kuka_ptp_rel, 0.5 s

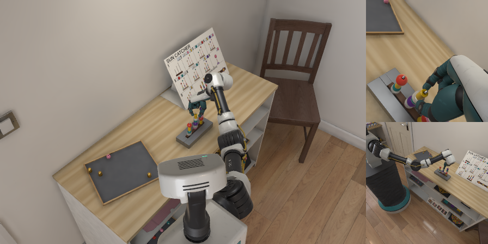R joints 58 50 52 65 -96 -47, 521 -561 938, -7 13 -99, 88 47 0, 9, tips 15 30 124, 16 64 125, 7 45 62, -10 43 56, -22 42 51. Torso joints 287. Base. Camera -227 303 2063, 48 -50 -72, -72 -70 0

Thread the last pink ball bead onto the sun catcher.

PTP_REL {A1 2.19, A2 -1.07, A3 3.86, A4 -0.85, A5 -3.54, A6 3.81}
GRIP(16.2)
SET_thumb({thumb_x -0.2, thumb_y -5.4, thumb_z 0.0})
SET_index({index_x 0.0, index_y 5.6, index_z 0.0})
SET_middle({middle_x 0.1, middle_y -0.6, middle_z 9.7})
SET_ring({ring_x 0.2, ring_y -1.6, ring_z 6.6})
SET_little({little_x 0.4, little_y -2.2, little_z 7.0})
